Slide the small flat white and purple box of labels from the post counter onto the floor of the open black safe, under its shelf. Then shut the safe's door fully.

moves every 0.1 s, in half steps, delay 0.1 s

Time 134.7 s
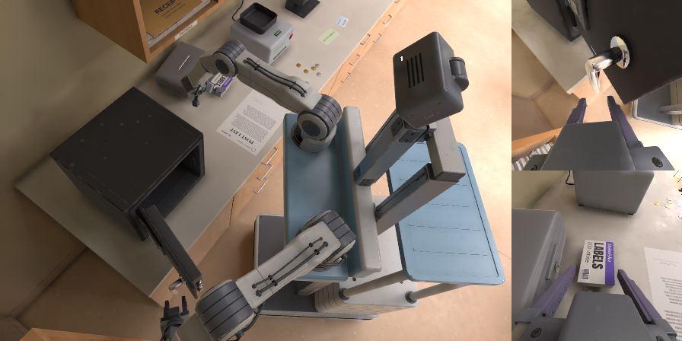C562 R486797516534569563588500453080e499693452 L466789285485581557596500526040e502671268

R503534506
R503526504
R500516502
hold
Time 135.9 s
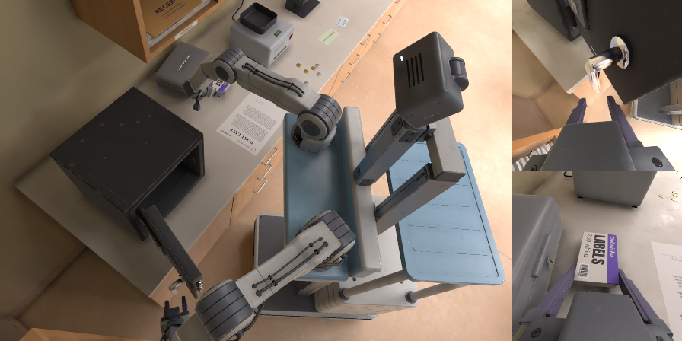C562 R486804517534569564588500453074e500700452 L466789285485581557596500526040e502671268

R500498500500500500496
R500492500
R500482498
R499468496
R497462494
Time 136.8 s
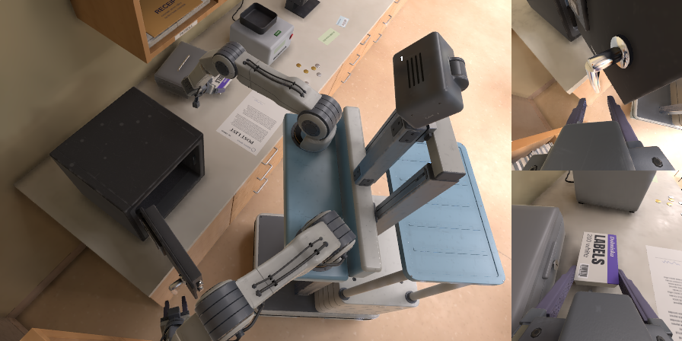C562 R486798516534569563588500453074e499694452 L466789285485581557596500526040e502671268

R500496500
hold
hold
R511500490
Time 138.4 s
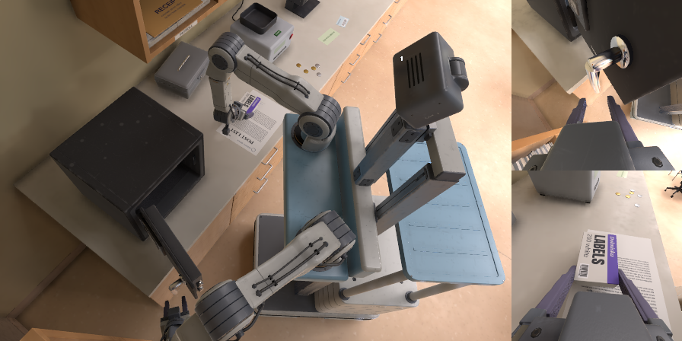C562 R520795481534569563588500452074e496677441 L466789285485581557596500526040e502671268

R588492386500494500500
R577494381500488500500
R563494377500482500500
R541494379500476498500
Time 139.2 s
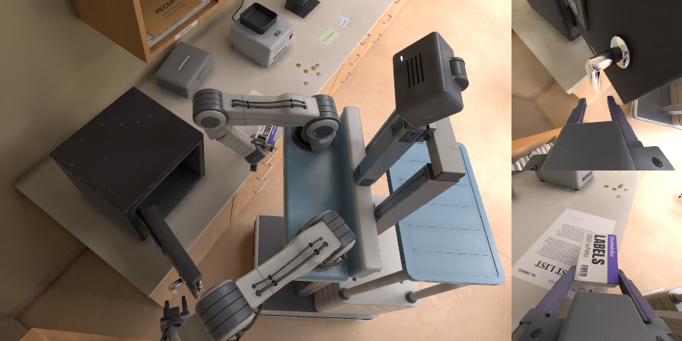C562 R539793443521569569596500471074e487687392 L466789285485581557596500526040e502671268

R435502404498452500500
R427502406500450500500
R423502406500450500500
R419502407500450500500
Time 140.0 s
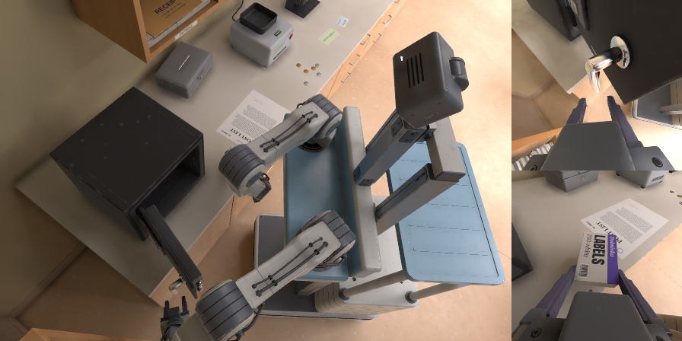C562 R517794411482569570597500526074e510681349 L466789285485581557596500526040e502671268

R417500379500450500500
R417500375500452500500
R415498375500452500500
R410498382500454500500
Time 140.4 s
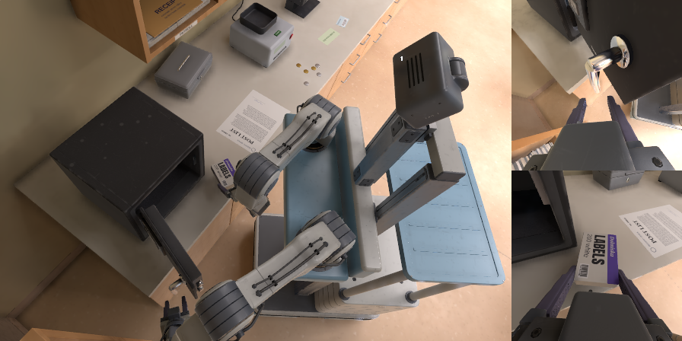C562 R503794392463570562585499552074e519677343 L466789285485581557596500526040e502671268

R401498393500458500500
R395500419498464502500
R387500450498470502500
R381500487498478502500
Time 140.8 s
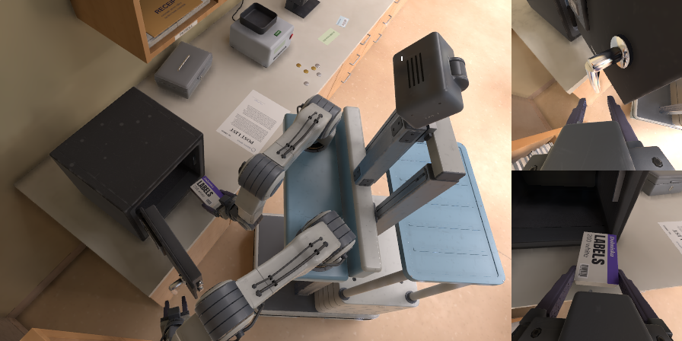C562 R487794374449570551570499571074e520676342 L466789285485581557596500526040e502671268

R373500519500484500500
R373500543500488500500
R379500558
R394500562500494502500
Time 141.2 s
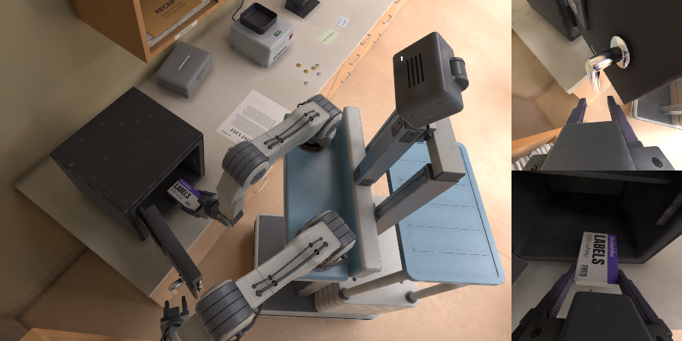C562 R467794374444570545562500578074e509676352 L466789285485581557596500526040e502671268

R406500560
R418504559500496502500
R425506554
R440510545500496500500
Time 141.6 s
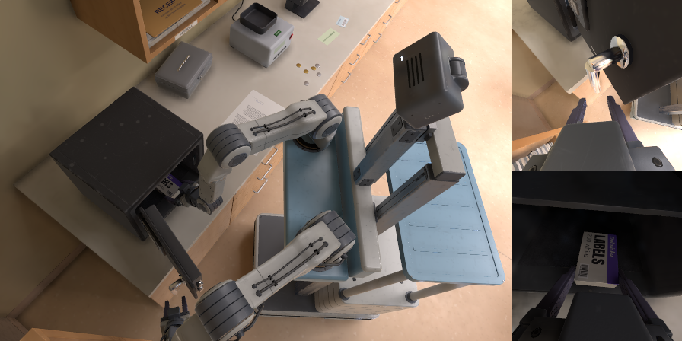C562 R449794385443570543560500580074e498678367 L466789285485581557596500526040e502671268

R453510535
R467510525
R476508518
R485504510
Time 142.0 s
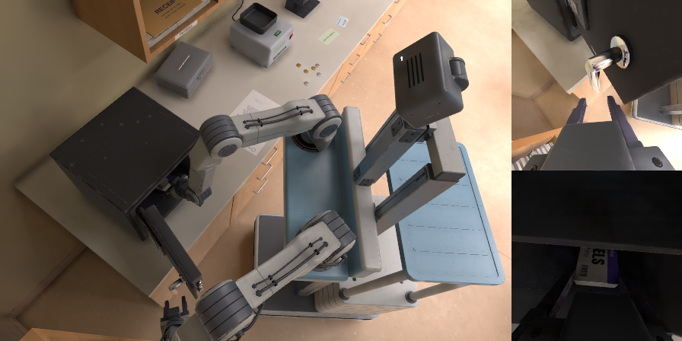C562 R442796391442570542559500581074e495680371 L466789285485581557596500526040e502671268

hold
R498502502
hold
hold
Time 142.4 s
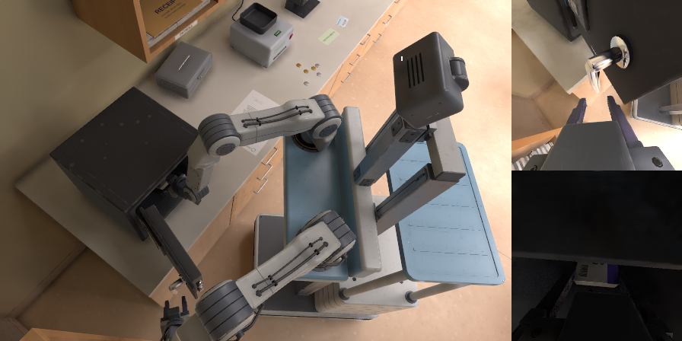C562 R440796392442569542559500581074e494681373 L466789285485581557596500526040e502671268

R500502500500500500510
hold
hold
hold
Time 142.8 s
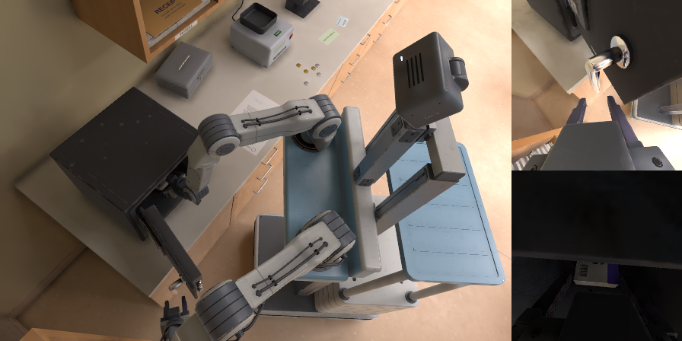C562 R440797392442569542559500581080e494681373 L466789285485581557596500526040e502671268

R508496497
R518492487
R535484475
R553478464
R575476461500500498500
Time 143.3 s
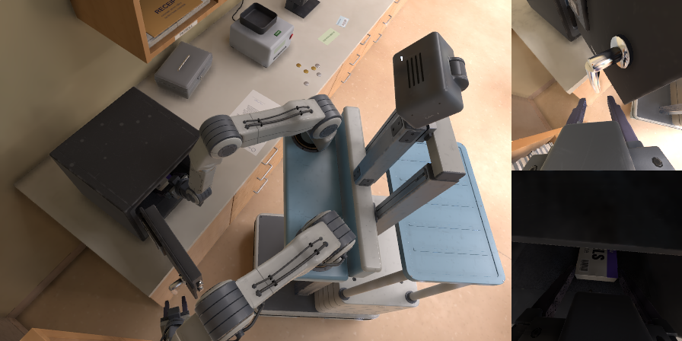C562 R444795390442569542559500581080e495680371 L466789285485581557596500526040e502671268

R600478467497502494500
R621482482499506490500
R634488504498508486500
R636494532501510482500
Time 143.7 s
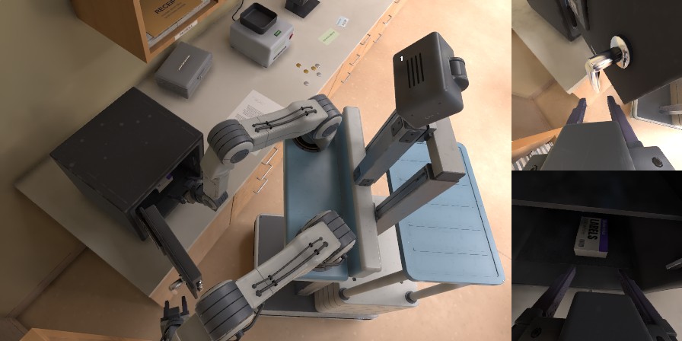C562 R463792385446572543560498580080e503672362 L466789285485581557596500526040e502671268

R632498559503510479500
R622502583505512479500 L500500502
R608502601507512479500 L499502508
R592502616507512479500 L497508519
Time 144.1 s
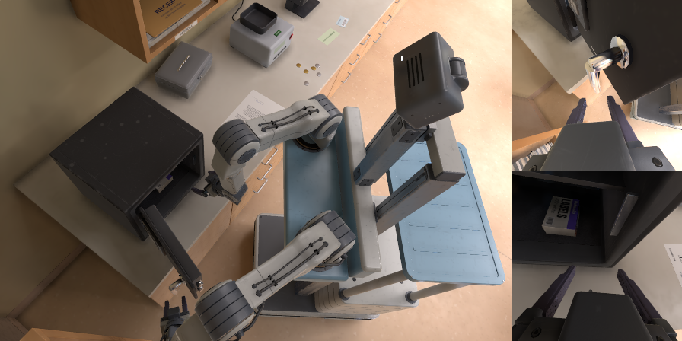C562 R481791394455576546563491577080e505670361 L466789285485581557596500526040e502671268

R577502626507512481500 L493514531
R560502635508512483500 L490518540
R541500639508512487500 L489520546
R523498644507510491500 L488518542
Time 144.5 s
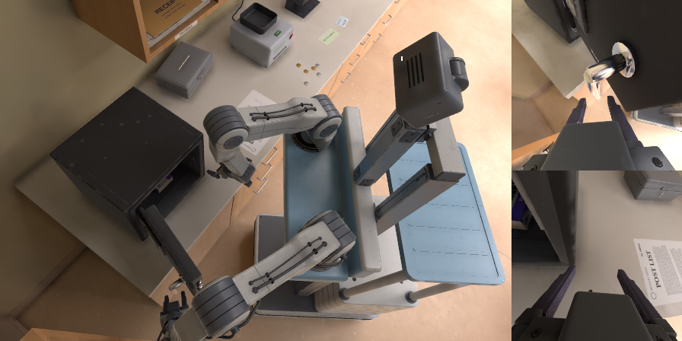C562 R493792415467579552567481572080e498671371 L465791290485581557596500526040e500672270

R509496644505508495500 L491516534
R501494643506508499500 L495510521
R495492642505506503500
R492492626505506505500 L501502504500500500460
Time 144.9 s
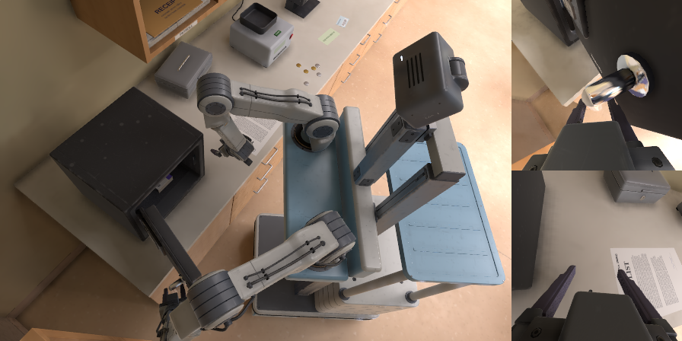C562 R495791441472578556570477567080e489672405 L463793295485581557596500526040e497674273

R495492600 L500500500
R496494565
hold
hold
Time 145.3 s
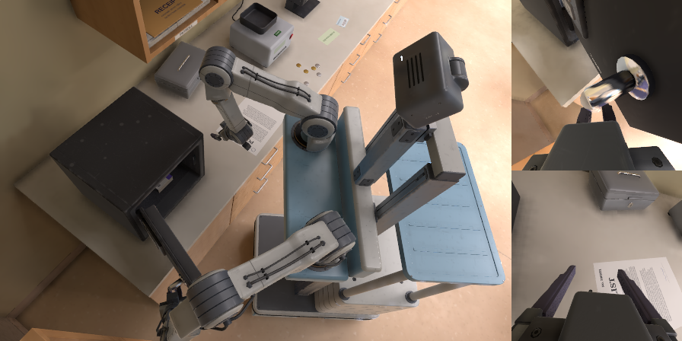C562 R494790454471576558572477566080e491671420 L464793296485581557596499526017e497674273

hold
hold
L509500505
R500500500 L524500515500502502500
L550500535
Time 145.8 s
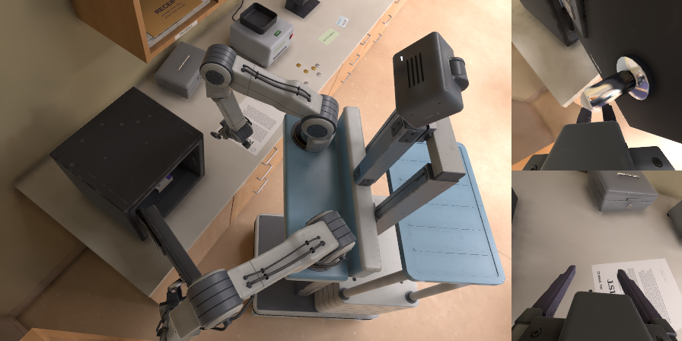C562 R494790455471576558572477566080e492671422 L464793296485581557596499527017e497674273

L573500556
L588500578498502502500
L593500597498498502500
L589500608498494502500
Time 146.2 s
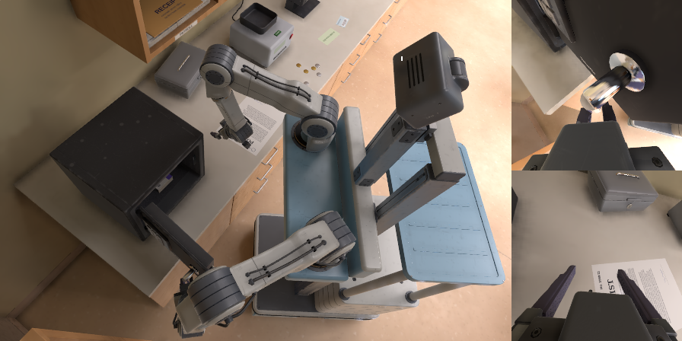C562 R494790455471576558572477566080e491671422 L477793306484580557596500528017e497670276

L576498614501492504500
L553498613502488512500
L530496609501486522500
L506494598501484534500
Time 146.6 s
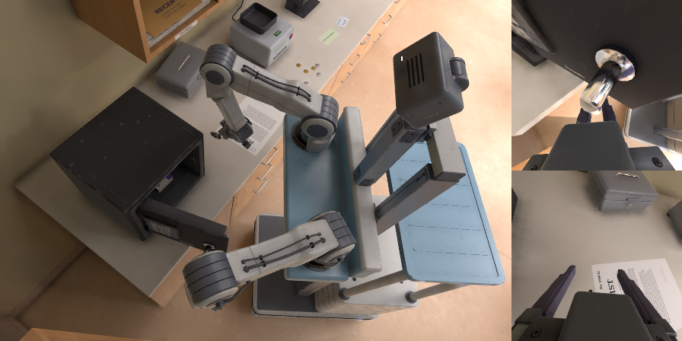C562 R494790455471576558572477566080e491671422 L487793323478579558594501534017e494670282

L485492587496482543500
L469490575493480550500
L457488567490476554500
L452484558486476555500
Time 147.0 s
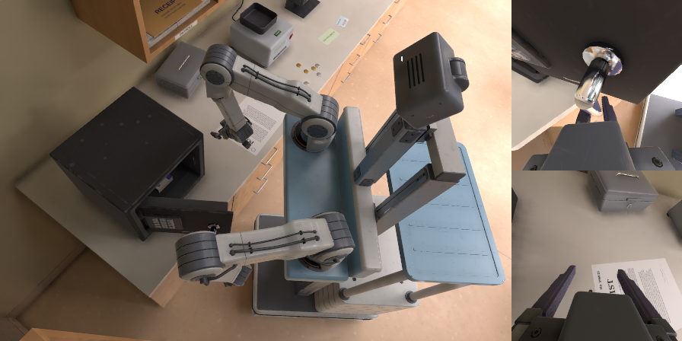C562 R494790455471576558572477566080e492671422 L488793337459573555588518543019e488677294

R500500500 L449482552484476555500
L448478546482474553500
L448476544482474553500
L447474540481472551500
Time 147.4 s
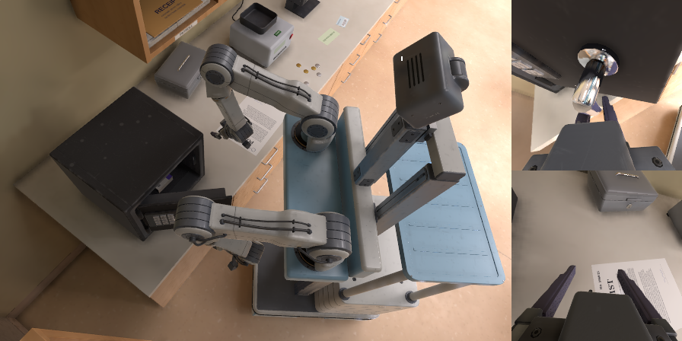C562 R494790455471576558572477566080e492671422 L482791346435563543575541552020e483688319

L447472540479472552500
L449468538479470550500
L449468538477468548500
L451466536477464546500
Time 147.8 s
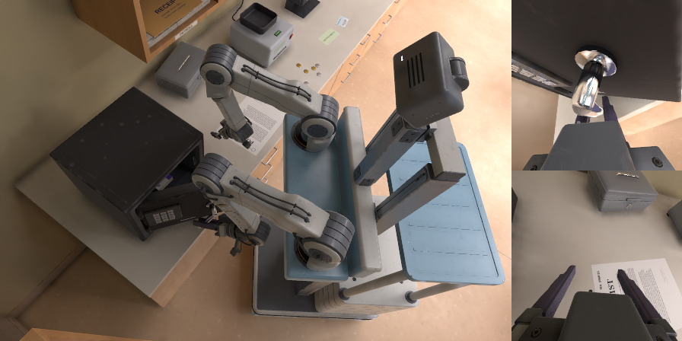C562 R494790455471576558572477566080e492671422 L476787352417549527555561557020e492695351

L453466537476462542500
L455466537475460538500
L457468537476460532500
L461474534481460525500
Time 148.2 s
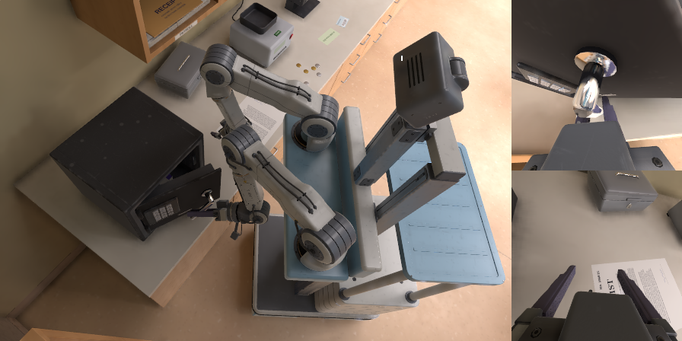C562 R494790455471576558572477566080e492671422 L470783358406534505531577556020e510694374

L466480531487464518500
L470484529490466514500
L472488526494470511500
L475490524495474509500
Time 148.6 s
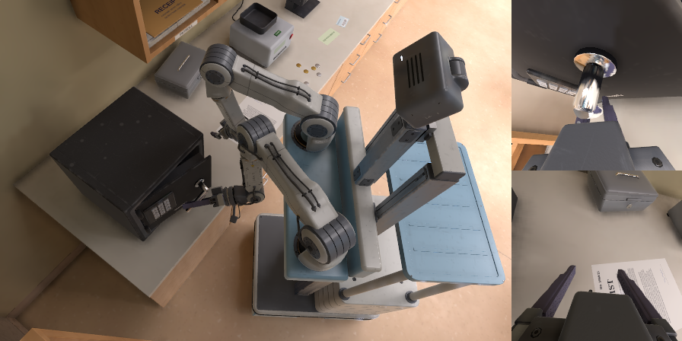C562 R494790455471576558572477566080e492671422 L465781363405528484515582555020e519691382

L479490519497478507500
L480492517497482507500
L482492515497484507500
L480492515
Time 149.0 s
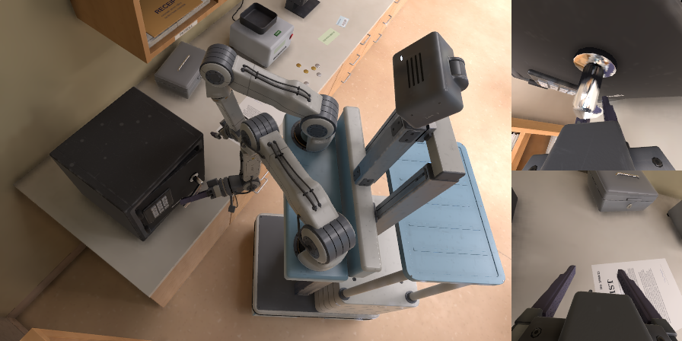C562 R494790455471576558572477566080e492671422 L462781367408527473507583556020e522691383

L478492513
L481492511
L486492504497498507500
hold
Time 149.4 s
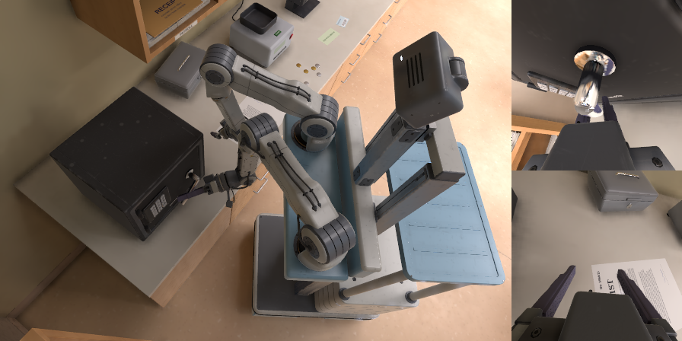C562 R494790455471576558572477566080e492671422 L460781369408527470505583556019e522691383

hold
hold
L494498501504498499500
L497506505513498494500
L502516512524498484500
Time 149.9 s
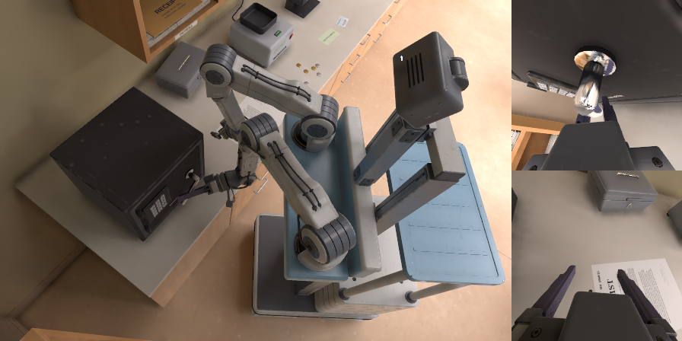C562 R494790455471576558572477566080e492671422 L460781369409527470505582557019e522691383

L507526517533498477500
L512534525536500472500
L517540530542500470500
L519540534544500467500
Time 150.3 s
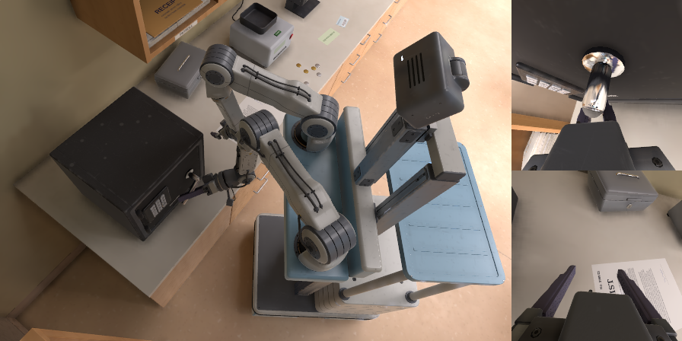C562 R494790455471576558572477566080e491671422 L461784370413542475513570570017e520685382

L521538535545500465500
L522536539545500465500
L524532541547500465500
L526528541548500467500
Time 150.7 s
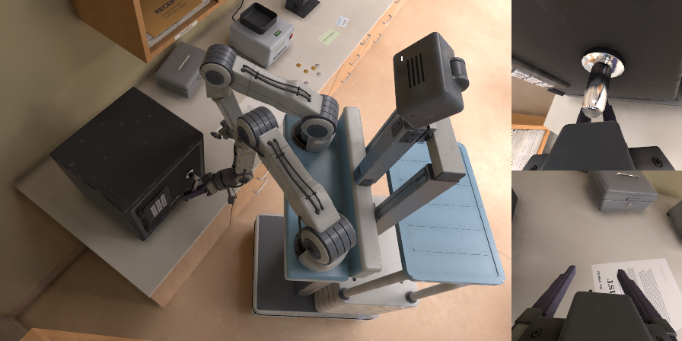C562 R494790455471576558572477566080e491671423 L464788374421560486523550584017e518678379

L528524542548502467500
L530522542548502467500
L533518544547502465500
L535514543547502465500
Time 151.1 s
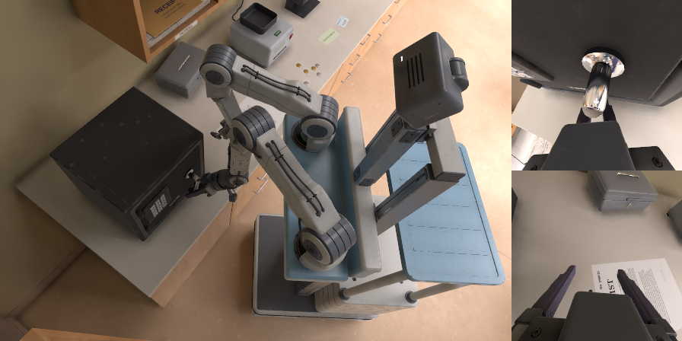C562 R494790455471576558572477566080e491671423 L467792379432574502529525592017e515672374

L536510541545500465500
L534506537542500470500
L531504532535500475500
L524502525525500480500
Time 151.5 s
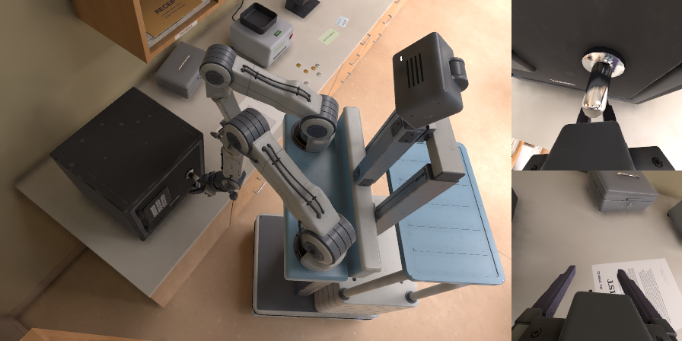C562 R494790455471576558572477566080e492671422 L471793385445581519531499595017e511668369

hold
hold
L518502515
hold
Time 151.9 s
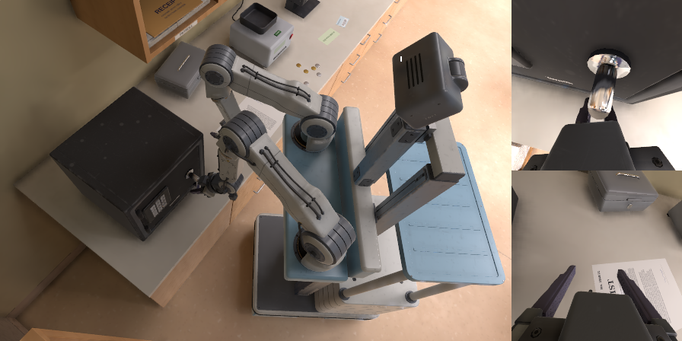C562 R494790455471576558572477566080e491671422 L472793385448582524531491595019e509668366

hold
L509500509504502497533
L504500501500500500500
R500500500 L499494492
L506492485
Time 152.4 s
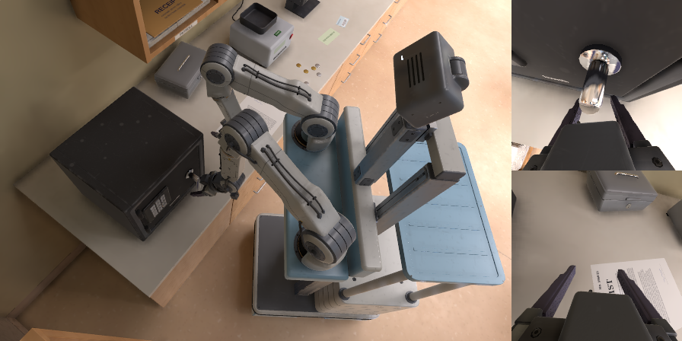C562 R494790455471576558572477566080e492671423 L473793386448582525532492595052e510668367

L527482480
L543472475
L553462474
R502500502 L553458478
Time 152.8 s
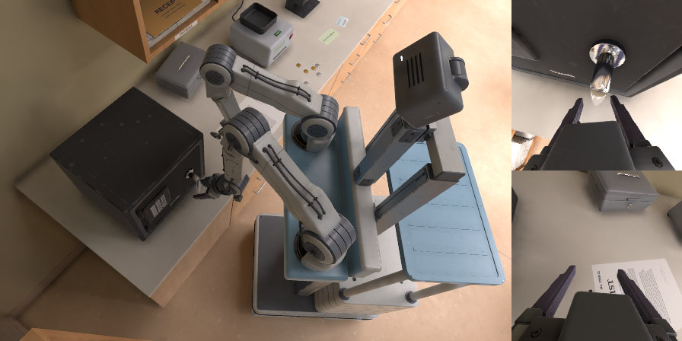C562 R494790455471576558572477566080e492671422 L477790383448582524530491595052e511665366

L544462481
L530472485
R500500500 L515482492
hold
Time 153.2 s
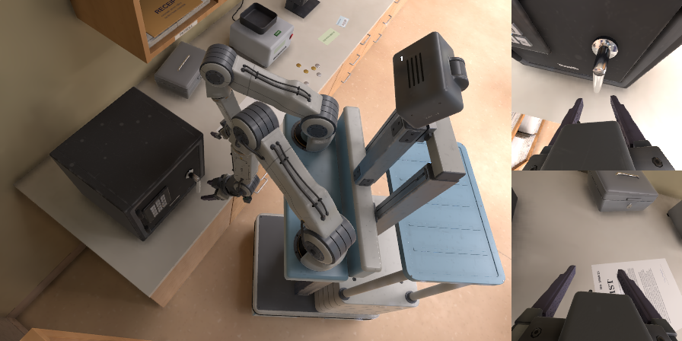C562 R494790455471576558572477566080e492671423 L484784379448582524531491595052e515659366

hold
hold
hold
hold
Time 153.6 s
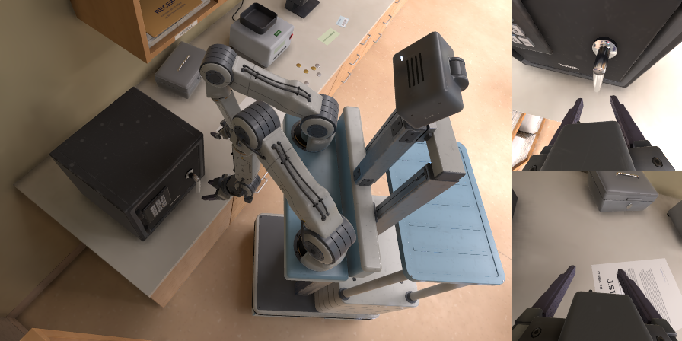C562 R494790455471576558572477566080e491671422 L484783379448582524531491595052e515658366

hold
hold
hold
hold
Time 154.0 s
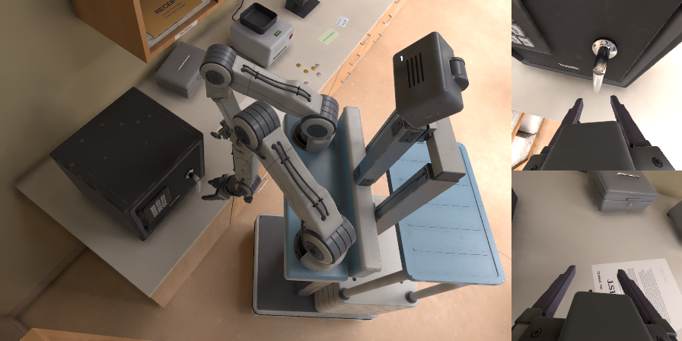C562 R494790455471576558572477566080e492671422 L484783379448582524531491595052e515658366

done
